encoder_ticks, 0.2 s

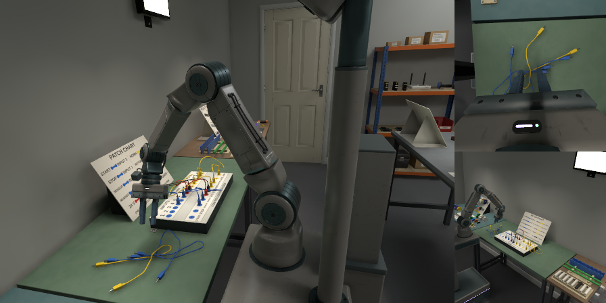R joints 5 24 -9 116 36 56 46, 483 9 142, -5 45 -89, 99 11 0, 27. Torso joints 521. Base. Camera -12 678 639, 28 -90 -32, -96 -28 -5
2101,2323,1949,3366,2455,2682,2570,27,521,0,0,2048

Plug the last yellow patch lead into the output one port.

2118,2323,2004,3429,2660,2626,2568,27,521,0,0,2048
